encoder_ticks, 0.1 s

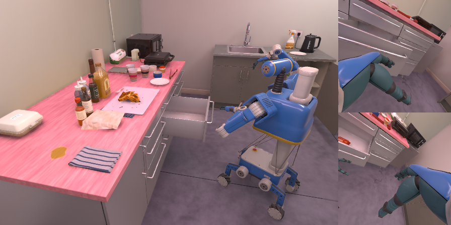R joints -31 102 86 119 109 -100 38, 339 -349 522, 0 0 -100, 100 0 0, 96, tips 15 -12 123, 21 106 124, 4 106 125. L joints 36 22 -72 123 -28 -91 149, 477 -89 165, 60 -68 -42, -75 -66 0, 96, tips 16 12 123, 21 -104 125, 4 -107 126. Torso joints 315. Base. Camera -385 1605 1136, 61 -62 -49, -72 -70 0
1697,3206,3030,3398,3292,911,2476,96,15,-12,123,21,106,124,4,106,125,2463,2296,1228,3445,1733,1013,3738,96,16,12,123,21,-104,125,4,-107,126,315,0,0,2048

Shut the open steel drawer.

1697,3205,3029,3400,3292,911,2476,96,15,-12,123,21,106,124,4,106,125,2485,2332,1264,3415,1783,1075,3746,96,15,12,123,21,-106,125,4,-107,126,315,0,0,2048
